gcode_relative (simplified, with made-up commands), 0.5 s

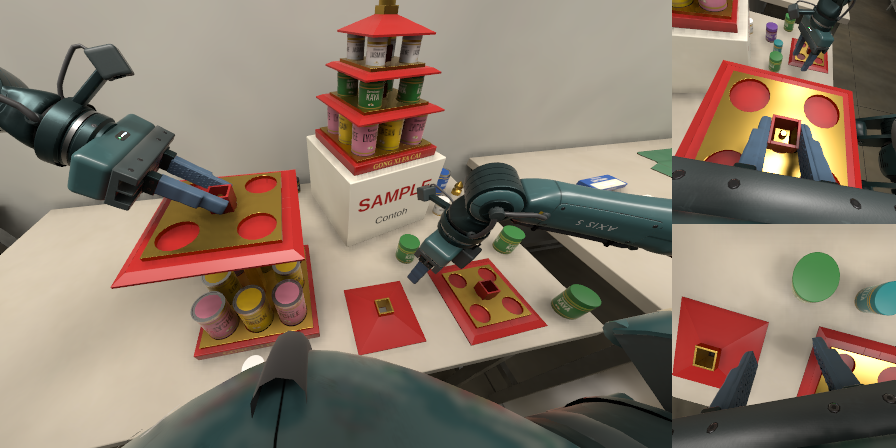R 343 -239 816, 15 8 -98, 50 -87 1, 63. L 380 101 1011, 1 -76 -64, -100 -1 0, 30. Base. Head -10 44. Camera 110 -14 1195, 71 -12 -69, -17 -99 0

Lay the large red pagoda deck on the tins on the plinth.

T2 G91 G1 X0.6 Y0.6 Z-93.8 A0.0 B0.0 C0.0 S18.0
